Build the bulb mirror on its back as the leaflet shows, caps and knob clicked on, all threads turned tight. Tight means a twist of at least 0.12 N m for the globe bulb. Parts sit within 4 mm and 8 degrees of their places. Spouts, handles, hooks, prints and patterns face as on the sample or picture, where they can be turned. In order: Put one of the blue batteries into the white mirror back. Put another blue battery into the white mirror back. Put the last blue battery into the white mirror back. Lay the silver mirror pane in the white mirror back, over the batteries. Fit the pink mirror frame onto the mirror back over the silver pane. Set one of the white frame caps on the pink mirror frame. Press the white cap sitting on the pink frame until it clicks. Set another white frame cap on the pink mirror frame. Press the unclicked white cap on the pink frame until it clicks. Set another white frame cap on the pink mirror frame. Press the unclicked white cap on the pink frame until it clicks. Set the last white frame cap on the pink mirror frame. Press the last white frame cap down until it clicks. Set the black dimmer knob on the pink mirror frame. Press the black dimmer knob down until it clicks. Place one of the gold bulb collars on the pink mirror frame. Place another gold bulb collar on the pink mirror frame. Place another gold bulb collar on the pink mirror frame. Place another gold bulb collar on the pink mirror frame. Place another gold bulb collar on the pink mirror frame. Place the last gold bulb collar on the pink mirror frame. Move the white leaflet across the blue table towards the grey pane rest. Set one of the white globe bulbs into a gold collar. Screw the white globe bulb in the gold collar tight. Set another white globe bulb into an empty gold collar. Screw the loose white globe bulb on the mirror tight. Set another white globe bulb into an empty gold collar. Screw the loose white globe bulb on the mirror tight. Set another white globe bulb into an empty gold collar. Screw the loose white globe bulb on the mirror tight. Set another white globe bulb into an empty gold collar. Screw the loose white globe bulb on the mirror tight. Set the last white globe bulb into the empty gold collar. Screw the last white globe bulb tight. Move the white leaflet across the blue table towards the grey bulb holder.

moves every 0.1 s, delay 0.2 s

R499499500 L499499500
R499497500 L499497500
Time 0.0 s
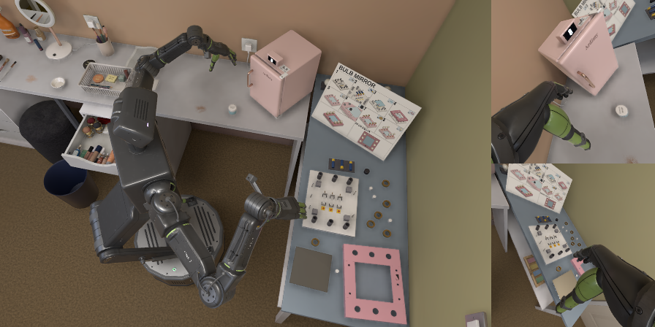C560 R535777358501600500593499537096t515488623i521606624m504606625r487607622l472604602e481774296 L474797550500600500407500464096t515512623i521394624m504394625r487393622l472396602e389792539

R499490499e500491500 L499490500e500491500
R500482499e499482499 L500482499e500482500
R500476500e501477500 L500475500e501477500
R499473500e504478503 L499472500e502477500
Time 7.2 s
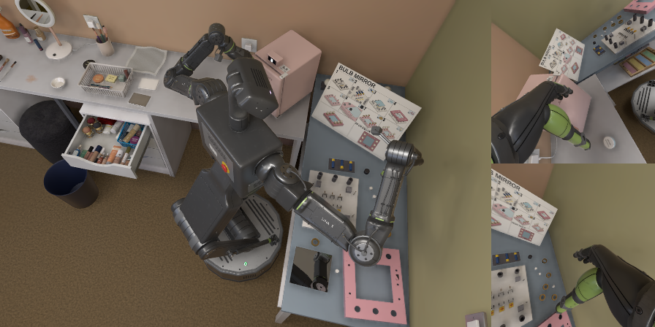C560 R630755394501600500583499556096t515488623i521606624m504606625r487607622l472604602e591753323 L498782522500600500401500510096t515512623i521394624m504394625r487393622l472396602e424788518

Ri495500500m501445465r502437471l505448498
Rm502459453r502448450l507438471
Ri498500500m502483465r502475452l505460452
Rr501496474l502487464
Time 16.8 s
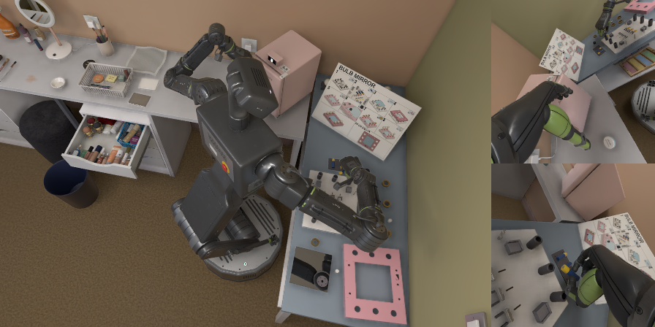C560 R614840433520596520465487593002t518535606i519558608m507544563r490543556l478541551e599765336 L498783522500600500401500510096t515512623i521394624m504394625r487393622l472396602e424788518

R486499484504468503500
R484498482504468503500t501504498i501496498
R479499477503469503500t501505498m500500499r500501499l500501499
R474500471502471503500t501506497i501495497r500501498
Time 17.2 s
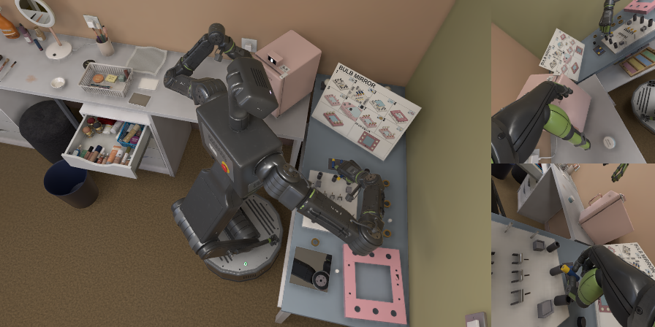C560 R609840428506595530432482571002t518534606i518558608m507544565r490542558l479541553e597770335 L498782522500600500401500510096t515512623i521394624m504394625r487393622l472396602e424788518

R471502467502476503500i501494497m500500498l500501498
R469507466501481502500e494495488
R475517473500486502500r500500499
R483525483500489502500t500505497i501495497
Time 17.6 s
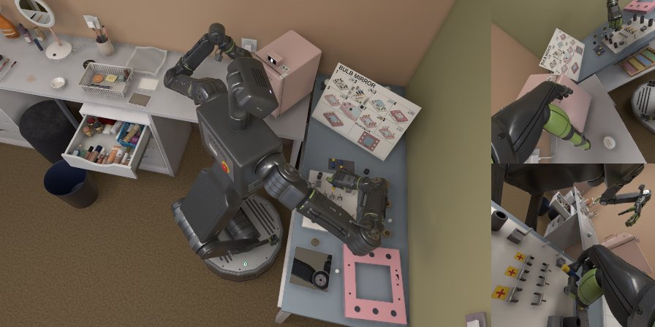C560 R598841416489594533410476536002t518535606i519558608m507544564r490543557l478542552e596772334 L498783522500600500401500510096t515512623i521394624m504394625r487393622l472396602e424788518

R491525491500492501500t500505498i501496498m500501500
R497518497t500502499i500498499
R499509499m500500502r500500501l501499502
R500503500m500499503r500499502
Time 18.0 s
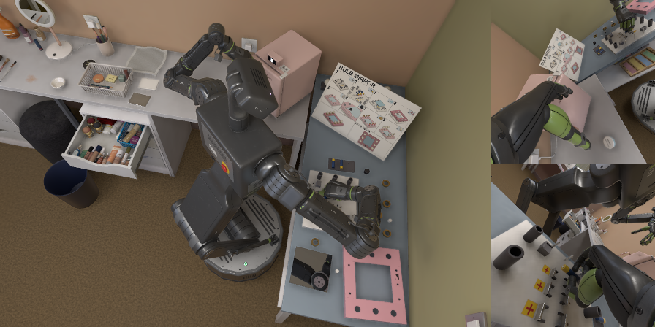C560 R590850407481593531406474520002t518535606i519558608m507545563r490543556l478542551e595774334 L498782522500600500401500510096t515512623i521394624m504394625r487393622l472396602e424788518

Rr500499502
hold
hold
hold
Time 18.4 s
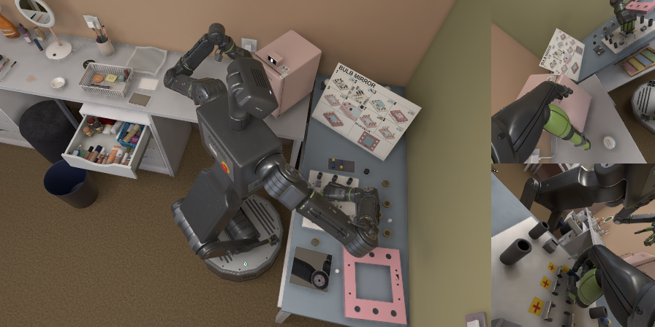C560 R590852407481593531405474520002t518534606i518558608m507544566r490542558l479541553e595775335 L498782522500600500401500510096t515512623i521394624m504394625r487393622l472396602e424788518

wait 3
R500499501497499501500
R501499501494498502500
R501499502492498502500
R500500502491499502500
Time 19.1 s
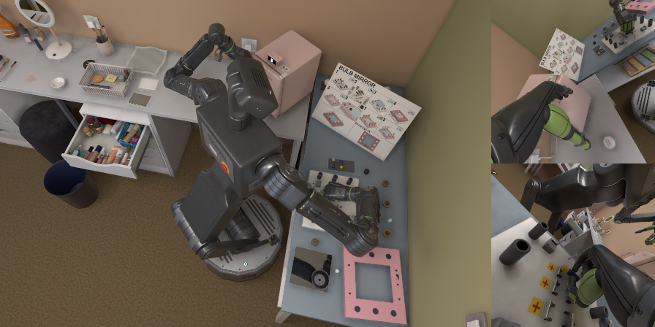C560 R590852407480594528405474520002t518535606i518558608m507544566r490542558l479541553e596775336 L498782522500600500401500510096t515512623i521394624m504394625r487393622l472396602e424788518

R500500502492499502500
R500499501493499501500
R500501500
R500503500499499500500
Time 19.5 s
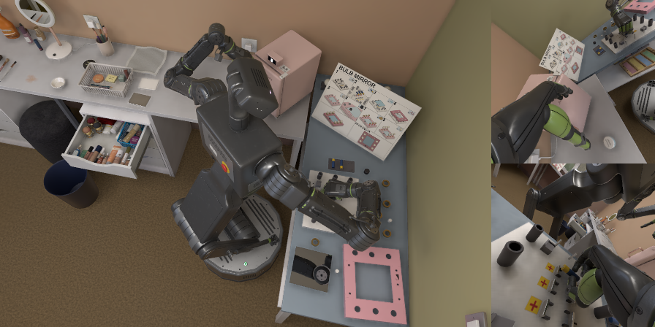C560 R590853408477596516406474521002t518535606i518558608m507544566r490542558l479541553e598777341 L498782522500600500401500510096t515512623i521394624m504394625r487393622l472396602e424788518

R500502500
R500500501
R500500502503500499500
R500500501506500499500
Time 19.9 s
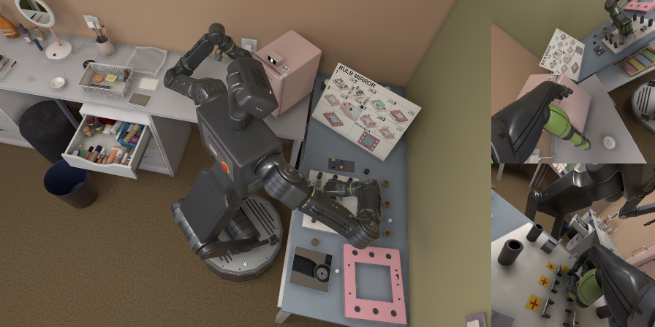C560 R591854408477596513406474521002t518535606i518558608m507544566r490542558l479541553e599777343 L498782522500600500401500510096t515512623i521394624m504394625r487393622l472396602e424788518

R499501499507500499500
R499503498507501498500
R500503498505501499500
R499501499503500499500
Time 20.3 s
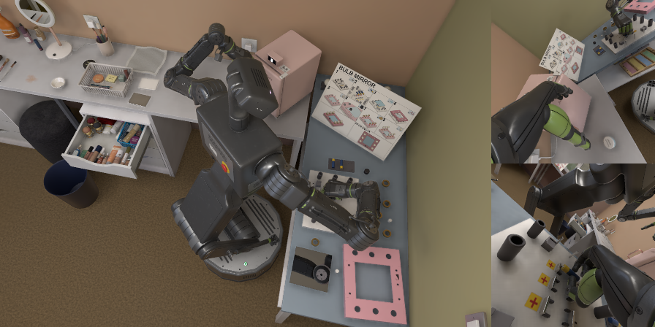C560 R591854409478595521405474519002t518534606i518558608m507544566r490542558l479541553e598778341 L498782522500600500401500510096t515512623i521394624m504394625r487393622l472396602e424788518

R499501499t500503499i501496498m500500501r500500501l500500501
Rt500504499m499500500r499500500
Rt500505498i501495498m500500499r500501499l500501499
Rm500501498r500501498
Rt500504498m500500498l500500499
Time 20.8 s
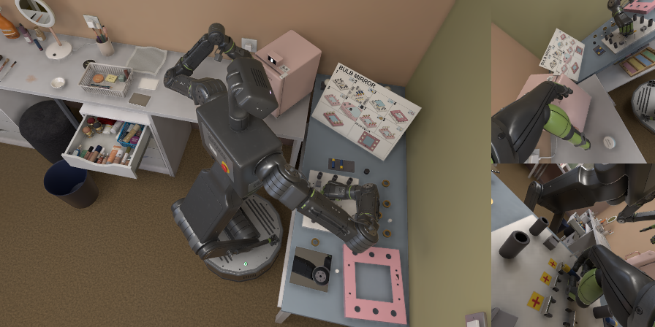C560 R591855409479595525405475518001t518535606i519558608m506544565r490542558l478541553e597778339 L498782522500600500401500510096t515512623i521394624m504394625r487393622l472396602e424788518

Rt500501499i500498499m500500501r500499500l500499501
Rt500499500i500501500r500499501
Rt500497500i500503500
Rt500497501
Rt500498500
R500499500
hold
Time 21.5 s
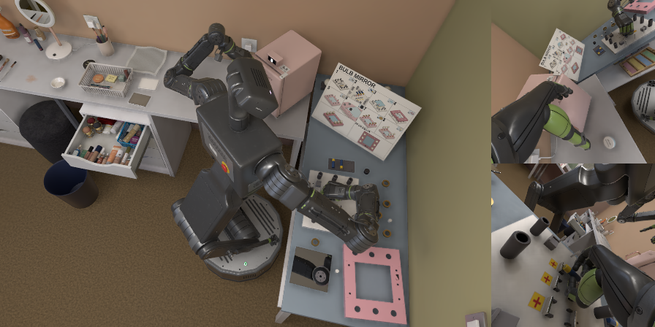C560 R590855408479595525405475518006t518532606i518561608m506544566r490542558l478540553e597778339 L498782522500600500401500510096t515512623i521394624m504394625r487393622l472396602e424788518

R500497500
R500492500
R501486502500500499500t500500501i500501500m500499502r500500502l500500502e503491499
R504480510497499497500m500499505r500500503
R507477520495499494500m500500506r500500504
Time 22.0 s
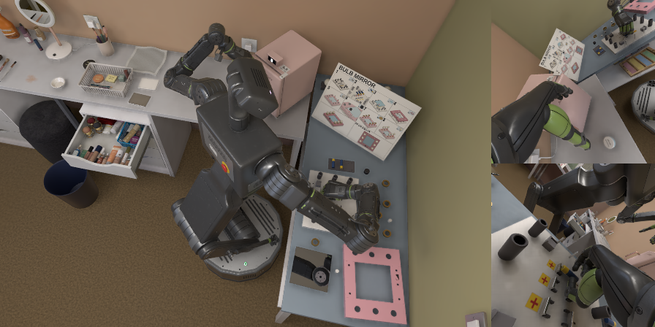C560 R591853409480595525405475518006t518532606i518561608m506544566r490542558l478540553e597777339 L498782522500600500401500510096t515512623i521394624m504394625r487393622l472396602e424788518

R513483534493499491500m500500505l500500502
R518492544492499490500m500500503
R520497549492499490500m500500502r500500502
R520499550492499490500l501500502e516500555
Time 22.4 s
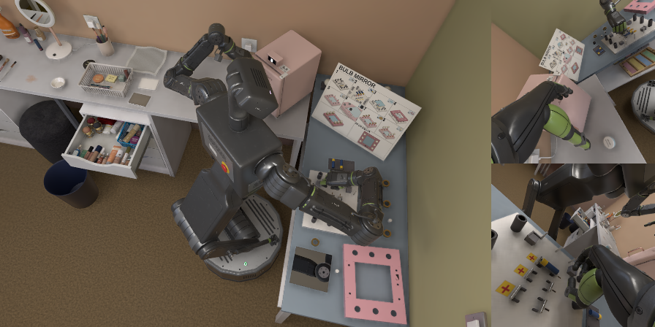C560 R595845420489598517403486518006t518532607i518562608m506544573r490542563l478540556e601774344 L498782522500600500401500510096t515512623i521394624m504394625r487393622l472396602e424788518

R519500548492498490500r500500502
R518502545493498490500r500499501
R515507537494499490500r500499501l500499501
R511512529494499491500r500499501
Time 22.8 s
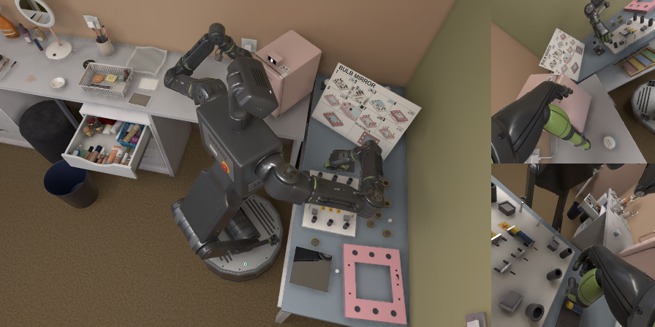C560 R603846438502600506401501517006t518532607i518562608m506544574r490542564l478540558e607775368 L498783523500600500401500510096t515512623i521394624m504394625r487393622l472396602e424788518

R506514515496500494500
R502512505499500497500l501500501
R500507500
R500503499
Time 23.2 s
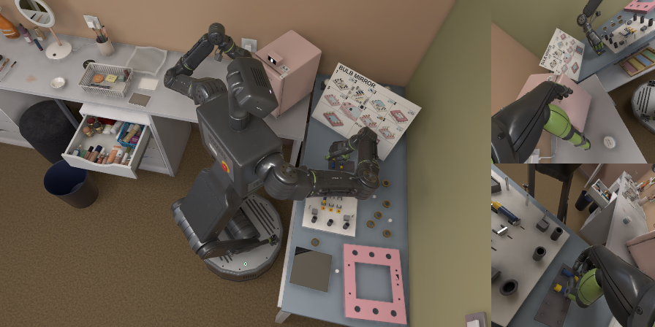C560 R608851451514599497402514515006t518532607i518562608m506544574r490540566l478539559e606776386 L498783523500600500401500510096t515512623i521394624m504394625r487393622l472396602e424788518

hold
hold
hold
hold
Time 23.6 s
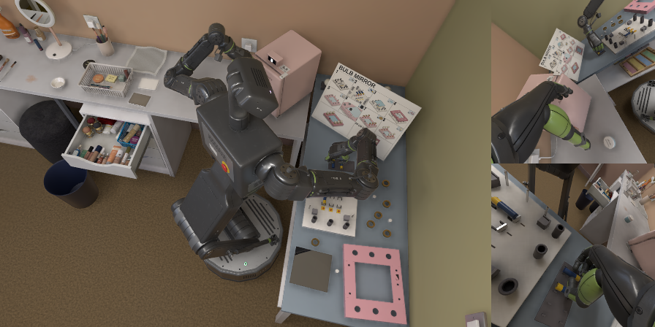C560 R609853451514599498402514515006t518532607i518562608m506544574r490540566l479539560e605777386 L498782522500600500401500510096t515512623i521394624m504394625r487393622l472396602e424788518

hold
hold
hold
R500499498
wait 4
Re496510498
R499499499e493518497
Re492519498
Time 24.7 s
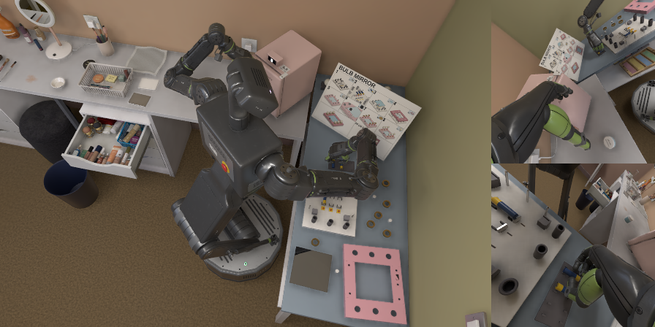C560 R609852451514599498402514515006t518532607i518562608m506544574r490540566l479539560e605777386 L498783523500600500401500510096t515512623i521394624m504394625r487393622l472396602e424788518

Re491520499
Re489521501
Re489520502
Re489518503
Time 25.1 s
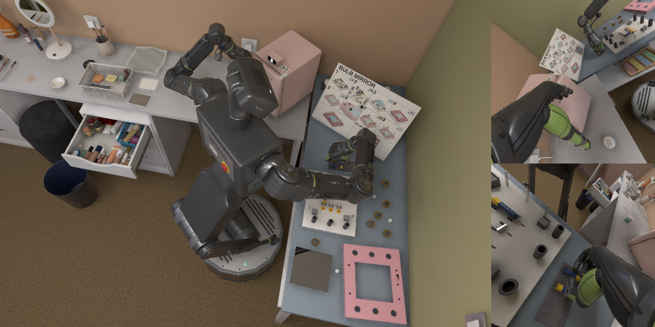C560 R609852451514599498402514515006t518532607i518562608m506544574r490540566l479539560e602785385 L498783523500600500401500510096t515512623i521394624m504394625r487393622l472396602e424788518

Re488519504
Re488518505
hold
Re496505503
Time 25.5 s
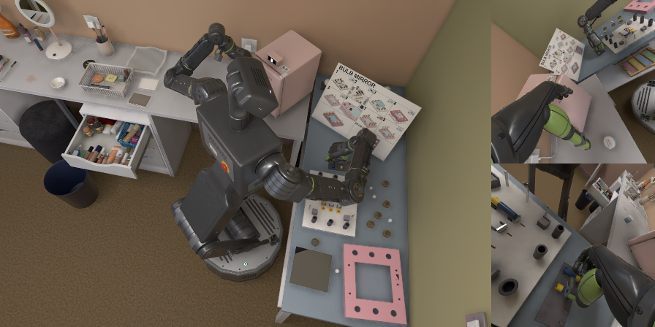C560 R609852451514599498402514515006t518532607i518562608m506544574r490540566l479539560e597794385 L498783523500600500401500510096t515512623i521394624m504394625r487393622l472396602e424788518

hold
hold
hold
R499502503
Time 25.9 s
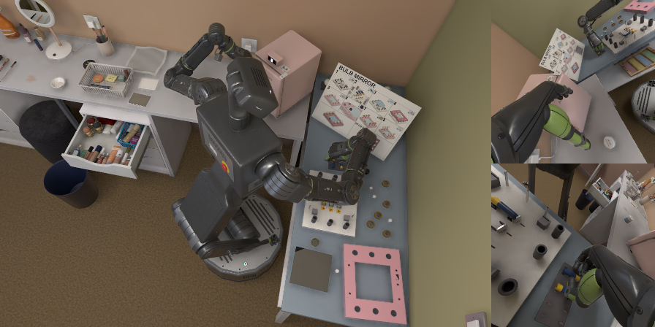C560 R608852451514599498402514515006t518532607i518562608m506544574r490540566l479539560e595797386 L498782523500600500401500510096t515512623i521394624m504394625r487393622l472396602e424788518

R497506506
R497510506500499500500
R498513503
R499512501
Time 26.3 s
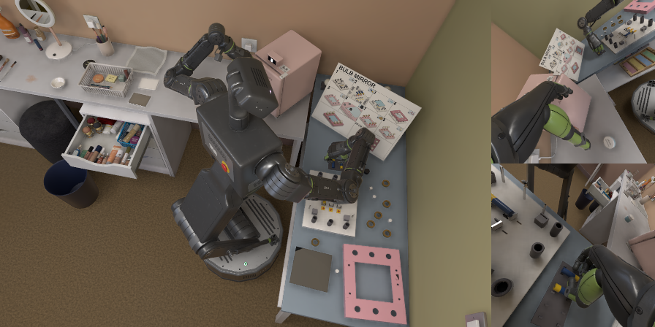C560 R608855453514599498402514515006t518532607i518562608m506544574r490540566l479539560e594797388 L498783523500600500401500510096t515512623i521394624m504394625r487393622l472396602e424788518

R499510500
R500505499
hold
Ri499500500
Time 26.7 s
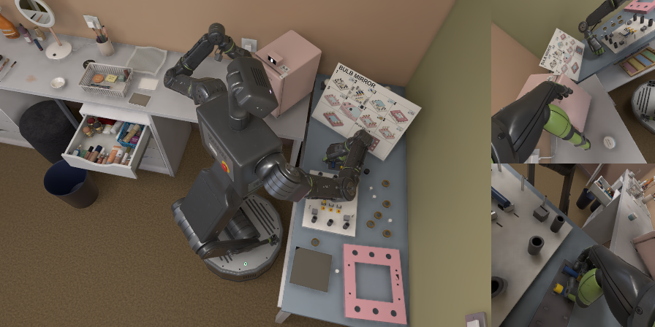C560 R607859454514599497402514514006t518532607i518562608m506544574r490540566l479539560e593798390 L498783523500600500401500510096t515512623i521394624m504394625r487393622l472396602e424788518

Rt500499500
Rt500505500i500496501
hold
Rt500504500i501495500
Rt500498499i500499499
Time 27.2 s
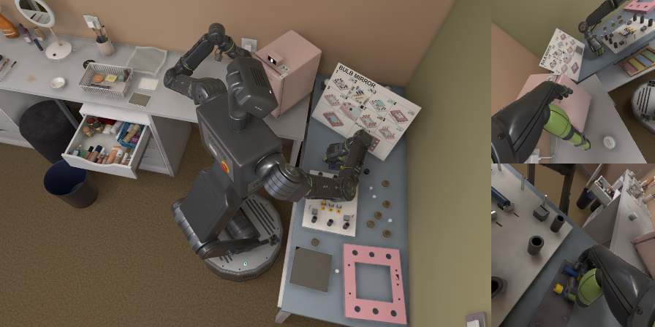C560 R607859454514599498402515514004t518534607i518560608m506544574r490540566l479539560e593798391 L498783523500600500401500510096t515512623i521394624m504394625r487393622l472396602e424788518

Rt500500498i500497498m500500499l500500499
Rt501503497i501496497m500500497r500500497l500500497
Rt501505498i501495498
R500498498m500500497r500500497l500500497
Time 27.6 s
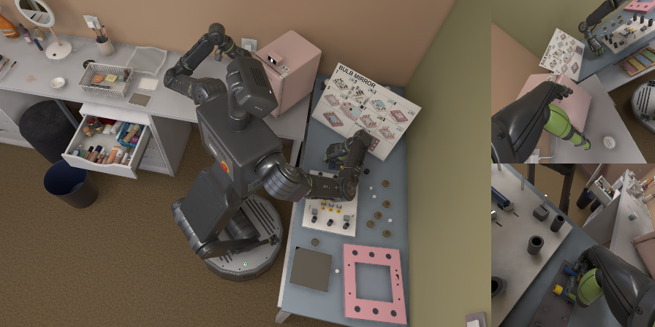C560 R607860454514599498402515514003t517534606i518559607m506544574r490540566l479539559e593798391 L498783523500600500401500510096t515512623i521394624m504394625r487393622l472396602e424788518

R500496498t501505498i501495498m500500497r500500497l501500498
R500492499500501500500t500505498i501494498m500500497r500500497l501501498
R499487499500503500500m500500497r500500497l500501498
R498481497500512500500t500506498m500500497r500500497l500500498
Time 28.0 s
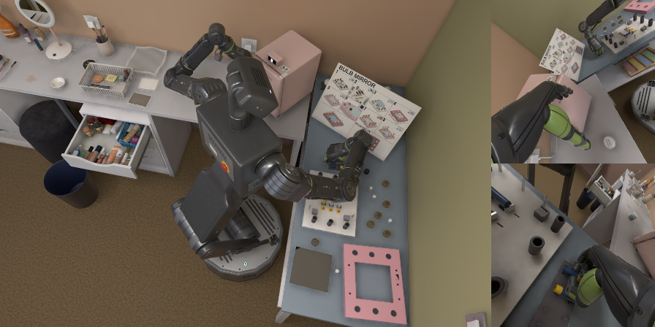C560 R608859454514599497402515515001t518535605i519558607m506544569r490540561l479540556e593798390 L498783523500600500401500510096t515512623i521394624m504394625r487393622l472396602e424788518

R498478494500522500500m500500497l500500498
R499477492500528499500i501494497m500500497r500501498l500501498
R498479491500530499500
R498481489500530500500m500501498r499501498l500501499
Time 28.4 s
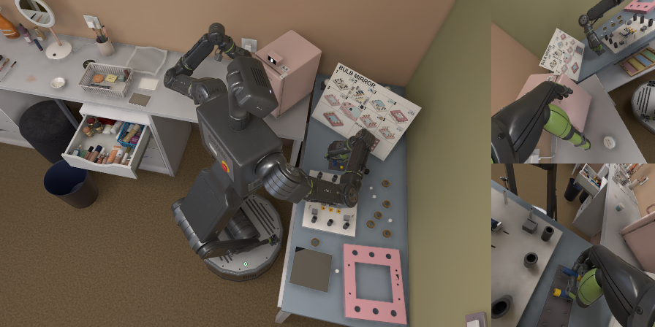C560 R607851453514599494408515537001t518535606i519558608m507544565r491540558l479540553e594798384 L498783523500600500401500510096t515512623i521394624m504394625r487393622l472396602e424788518

R498484488500530500500
R498488486499530500500
R497490483499531500500r500502499l500500499
R496492481500531500500
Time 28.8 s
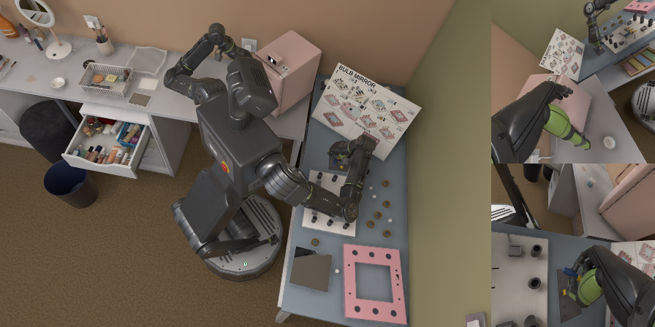C560 R606843448511599488434516573001t518535606i519558608m507545563r490541556l478542552e593800371 L498783523500600500401500510096t515512623i521394624m504394625r487393622l472396602e424788518

R496494481500530500500
R496496480499530500500
R496497479499530500500
R496499478499531500500
